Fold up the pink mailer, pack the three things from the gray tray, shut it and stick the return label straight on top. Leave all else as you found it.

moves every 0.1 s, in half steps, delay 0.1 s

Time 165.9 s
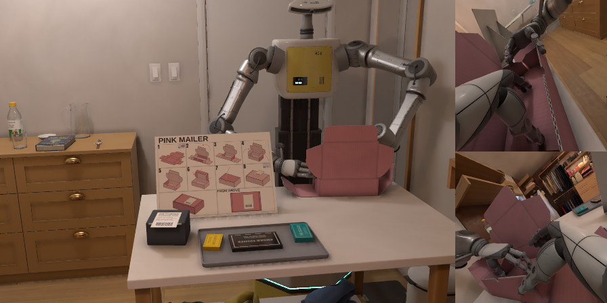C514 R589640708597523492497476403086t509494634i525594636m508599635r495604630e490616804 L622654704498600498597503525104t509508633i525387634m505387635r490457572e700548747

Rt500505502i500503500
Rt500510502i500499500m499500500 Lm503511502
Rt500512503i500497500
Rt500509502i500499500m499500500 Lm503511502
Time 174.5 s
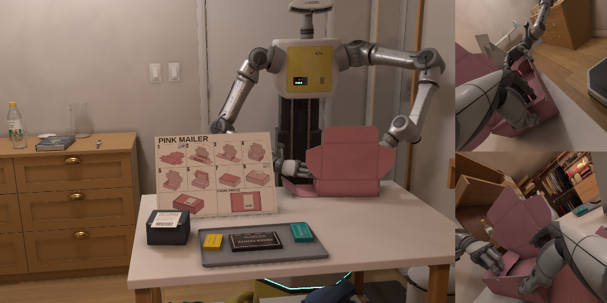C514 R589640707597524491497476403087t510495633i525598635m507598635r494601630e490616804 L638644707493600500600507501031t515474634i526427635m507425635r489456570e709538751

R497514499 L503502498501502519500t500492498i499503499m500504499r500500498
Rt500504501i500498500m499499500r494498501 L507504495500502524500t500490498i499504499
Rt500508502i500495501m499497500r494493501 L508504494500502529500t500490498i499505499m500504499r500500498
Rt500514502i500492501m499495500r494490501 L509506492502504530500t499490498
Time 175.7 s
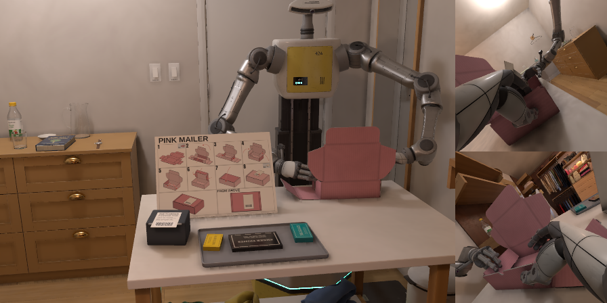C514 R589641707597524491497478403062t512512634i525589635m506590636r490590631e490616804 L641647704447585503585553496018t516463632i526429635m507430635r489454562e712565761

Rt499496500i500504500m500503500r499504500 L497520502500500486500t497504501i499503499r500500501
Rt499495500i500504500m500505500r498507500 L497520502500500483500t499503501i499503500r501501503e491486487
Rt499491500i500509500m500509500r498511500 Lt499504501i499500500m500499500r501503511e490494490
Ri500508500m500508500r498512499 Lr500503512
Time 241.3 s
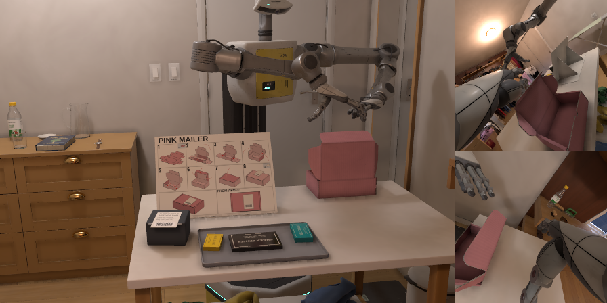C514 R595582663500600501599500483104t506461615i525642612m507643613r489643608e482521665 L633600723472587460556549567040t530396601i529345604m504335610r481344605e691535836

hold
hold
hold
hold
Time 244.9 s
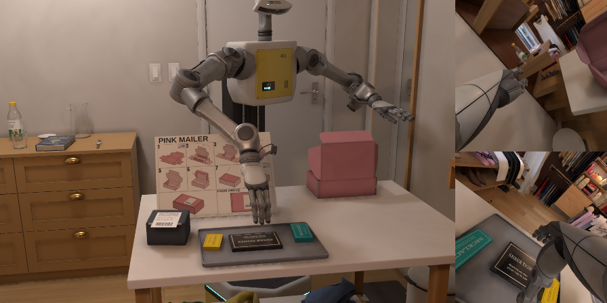C514 R521634583500600500514500401104t508481628i525621630m506622630r489622626e463549671 L675610758517593467458538583040t530396601i529345604m504335611r481344605e664573884

R496508498
hold
hold
hold
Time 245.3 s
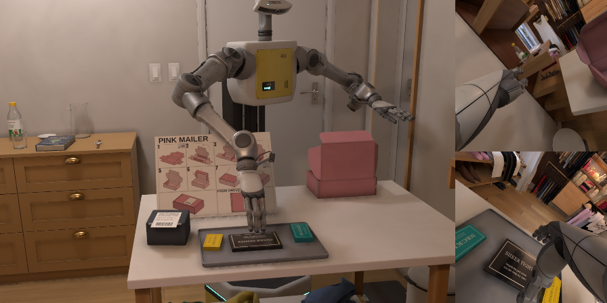C514 R519638582500600500511500401104t508481628i525621630m506622630r489622626e464552671 L675610758517593467458538583040t530396601i529345604m504335611r481344605e664573884

hold
hold
R497496502
hold
R499496503
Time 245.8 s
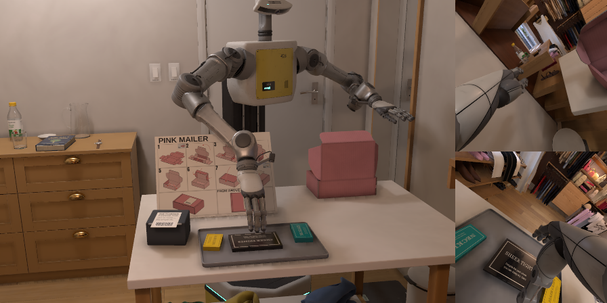C514 R518638582500600500511500401104t508481628i525621630m506622630r489622626e464552671 L675610758517593467458537583040t530396601i529345604m504335611r481344605e664573884

hold
hold
R498524501
R498548501
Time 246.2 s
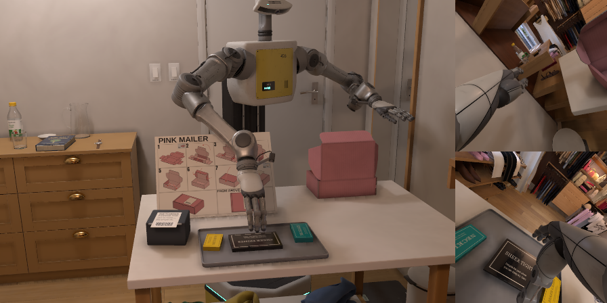C514 R519638582500600500511500401104t508481628i525621630m506622630r489622626e464552671 L675610758517593467458538583040t530396601i529345604m504335611r481344605e664573884

R499560503
R499552503
R498546504
R499536503
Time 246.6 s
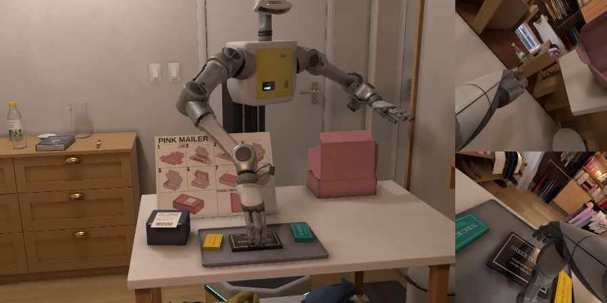C514 R519650582500600500511500401104t508481628i525621630m506622630r489622626e467559672 L675610758517593467458537583040t530396601i529345604m504335611r481344605e664573884

R499520503
hold
hold
hold
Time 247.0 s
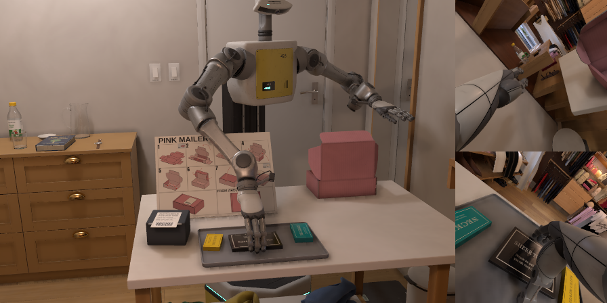C514 R519654582500600500511500401104t508481628i525621630m506622630r489622626e469563673 L675610758517593467458538583040t530396601i529345604m504335611r481344605e664573884

hold
hold
R498496501
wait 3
Rt500504502i500496502m500496502r500496502
Rt501505503i500495503m500495503r500495503
Ri500495503m500495503r500495503
Rt500504503i500495503m500495503r500495503
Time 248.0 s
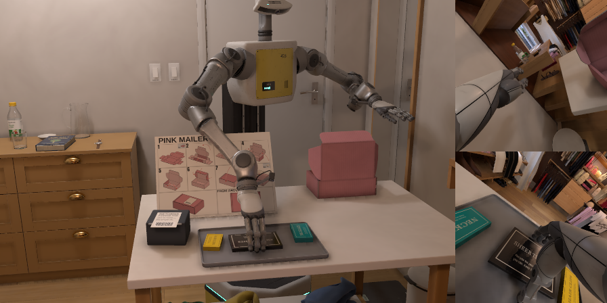C514 R518654582500600500511500401104t508484630i525618631m506619632r489619628e469563673 L675610758517593467458538583040t530396601i529345604m504335611r481344605e664573884

Rt500503502i500495503m500495502r500495502
Rt501505502i500495502m500494502r500495501
Rt501507502i500494501m500494501r500495501
Ri500499500r500495500
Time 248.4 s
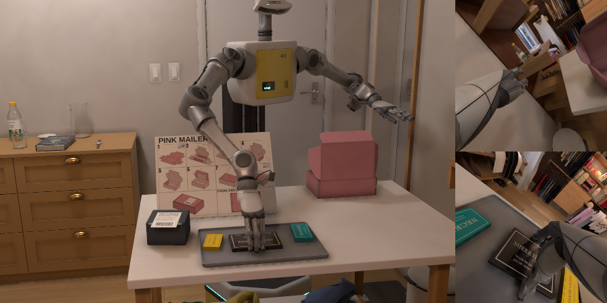C514 R519653582500600499511500401104t509488633i525612635m506614635r489613631e469563673 L675610758517593467458538583040t530396601i529345604m504335611r481344605e664573884

Ri500504499m500495501r500494500
Rt500497499m500495500r500495500
Rm500494500r500494500
Rr500499500
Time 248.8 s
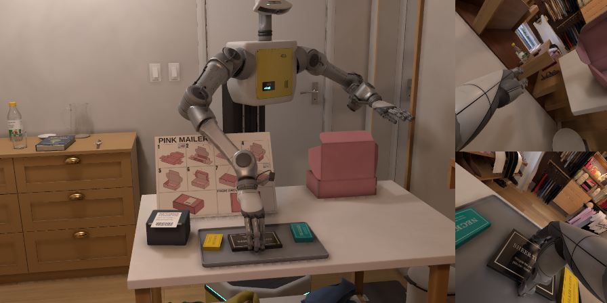C514 R519653582500600499511499401103t509491633i525611635m506612635r489607631e469563673 L675610758517593467458538583040t530396601i529345604m504335611r481344605e664573884

Rm500494501
Rm500493501
hold
hold
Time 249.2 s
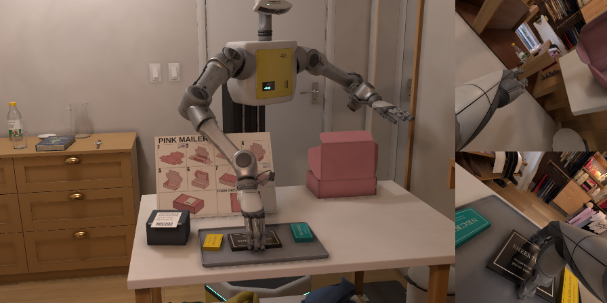C514 R519653582500600499511499401104t509489632i525612635m506608635r489605631e469563673 L675610758517593467458538583040t530396601i529345604m504335611r481344605e664573884

Rm500494500
hold
hold
Rm500494501
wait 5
Rt501508502i500499500m500499500r500499500
Rt501517503i500494501m500496500r500498501
Rt501525504i500490503m500494501r500496501
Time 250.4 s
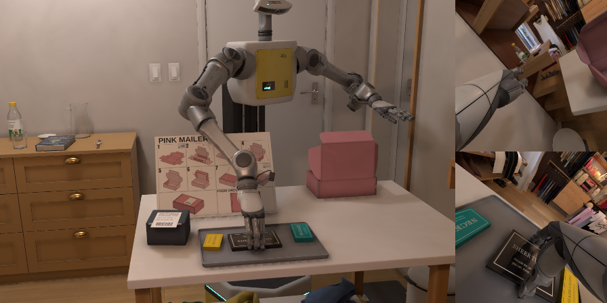C514 R519653582500600499511499401100t509491633i525609636m506605635r489605631e469563673 L675610758517593467458538583040t530396601i529345604m504335611r481344605e664573884

Rt500525503i500492502m500491500r500495501
Rt500524502m500490500r500496500
Rt500522502i500492502m500489500
Rt499522502r500495501
Rt499522502
R499488503t499522502e502486496
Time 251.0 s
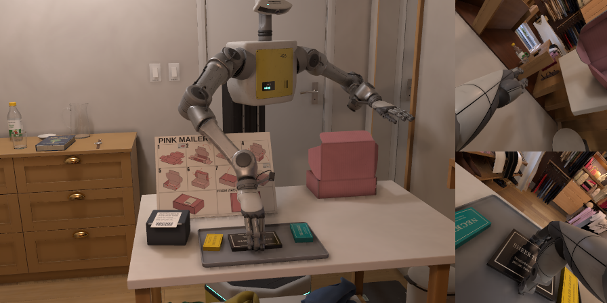C514 R518653582500600499511499401095t509495634i525606637m506605635r489605632e469563673 L675610758517593467458538583040t530396601i529345604m504335611r481344605e664573884

R499464503t499522502
R503436505t499522502m500490500r500496500
R512420514t499522502
R531416527t499522502
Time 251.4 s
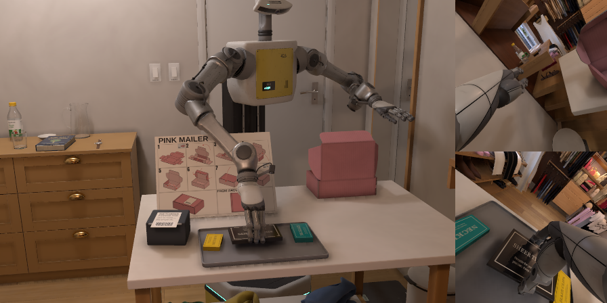C514 R520643583500600499511499401094t509495634i525606637m507605635r489605631e465555672 L675610758517593467458537583040t530396601i529345604m504335611r481344605e664573884

R555426545t499522502r500495501
R575436556t499522502e501468494
R582442560t498522502e514470488
R582446563t498522502r500496500
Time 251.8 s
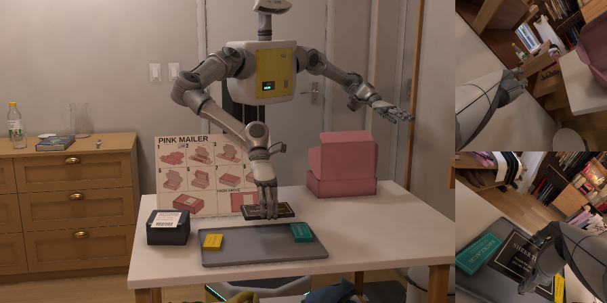C514 R531631591500600499511499401094t509495634i525606637m507605635r489605632e463550671 L675610758517593467458537583040t530396601i529345604m504335611r481344605e664572884

R582446563t498522502
R582444563t498522502
R582444563t498522502r500495501
R583444564t498521502e542484483
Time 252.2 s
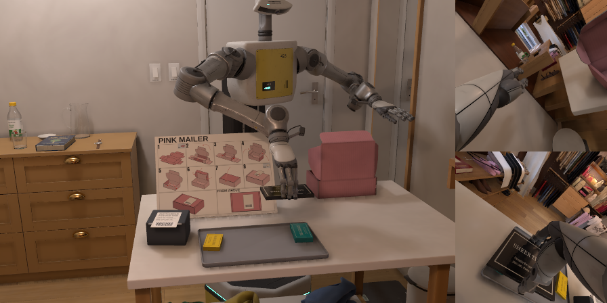C514 R549619605500600499511499401094t509495634i525606637m507605635r489605631e467545669 L675610758517593467458538583040t530396601i529345604m504335611r481344605e664573884

R583444564t498521502e545484484
R581446566t498522502e548486484
R580446567t498522502r500496500e550490485
R577448571t498522502e557492485
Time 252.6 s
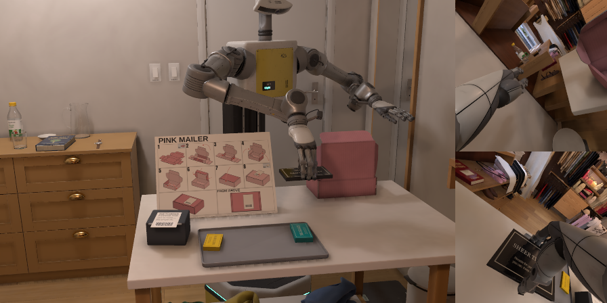C514 R566608619500600499511499401094t509494634i525606637m507605635r489605632e476542666 L675610758517593467458537583040t530396601i529345604m504335611r481344605e664573884

R574450576500502500500t498521502e559492486
R569454583t497521502r500495501e560492488
R563458588503504501500t497521502
R559460593503504501500t497521502
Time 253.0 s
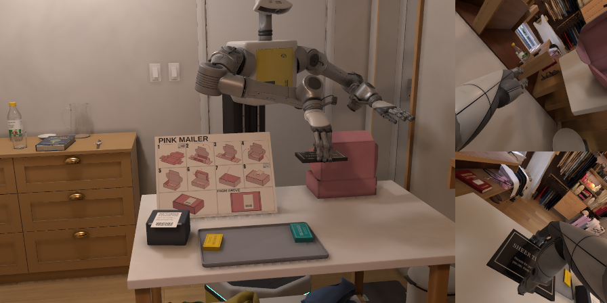C514 R578600633500600499510499400095t509494634i525606637m507605635r489605631e484541664 L675610758517593467458537583040t530396601i529345604m504335611r481344605e664572884

R554464596501504502500t497522502i499493501r500496500
R552464598500504500500t497522502e574494495
R553466599500506500500t497522502
R552466600t497522502r500495501e585478500
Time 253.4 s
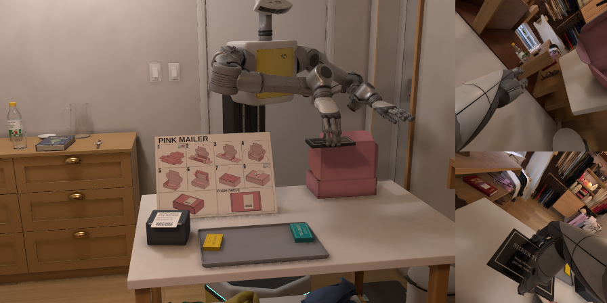C514 R589593652500600499506499400094t509494634i524605637m507604635r489605631e497540663 L675610758517593467458537583040t530396601i529345604m504335611r481344605e664573884

R550466601501504502500t497521502e589446502
R544470603t497521502e587420506 Le503502498
R536478606503498501500t497521502r500496500e581412512
R529482609503494501500t497521502e580406521
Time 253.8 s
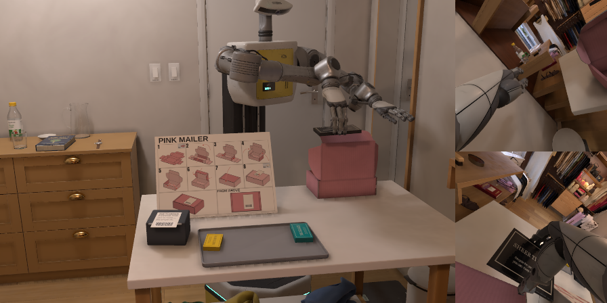C514 R599587673500600499504499400094t509494634i524605637m507604635r489605632e514531664 L675610758517593467458537583040t530396601i529345604m504335611r481344605e665573884

R520488610501492502500t496521502e576428523
R515494611501490502500t496521502r500495501e578444529
R515500611503490501500t496521502e578458532
R514508605502492499500t496521502e580480535
